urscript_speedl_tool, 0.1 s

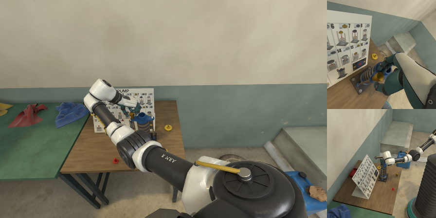R -176 512 557, 0 100 0, 88 0 48, 32, tips 15 23 125, 24 70 126, 6 70 126, -10 40 66, -21 39 60. Base. Head -42 41. Camera 756, 0 65 76, 100 0 0

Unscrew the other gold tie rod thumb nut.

speedl(in_tool([0.000, 0.000, 0.000, 0.00, 0.00, 0.00]), a=5)
rq_move(175)
set_thumb([-0.008, 0.030, 0.000])
set_index([0.000, -0.030, 0.000])
set_middle([0.000, -0.030, 0.000])
set_ring([0.000, 0.000, 0.000])
set_little([0.000, 0.000, 0.000])
set_base([0.000, 0.000, 0.00])
set_head([0.00, 0.00])
